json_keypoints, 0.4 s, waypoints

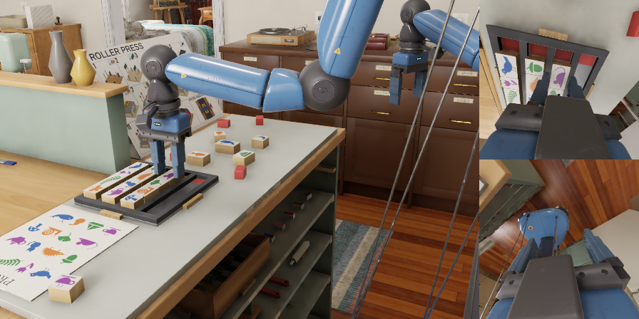R 314 -216 106, 0 0 -100, 0 -100 0, 94. L 384 496 59, 0 0 -100, -90 -43 0, 39. Base. Camera -479 929 456, 76 -54 -37, -59 -81 -3
{"right": {"points": [314.5, -215.6, 225.5, 314.5, -158.6, 105.5, 314.5, -272.6, 105.5]}, "left": {"points": [383.4, 496.5, 178.8, 357.2, 483.6, 58.8, 410.3, 509.0, 58.9]}, "base": [0.0, 0.0, 0.000]}

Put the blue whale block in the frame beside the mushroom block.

{"right": {"points": [314.5, -215.6, 225.6, 314.4, -158.6, 105.6, 314.4, -272.6, 105.6]}, "left": {"points": [405.7, 447.8, 193.0, 384.2, 425.9, 72.9, 428.1, 469.9, 73.1]}, "base": [-0.2, -0.1, 0.000]}
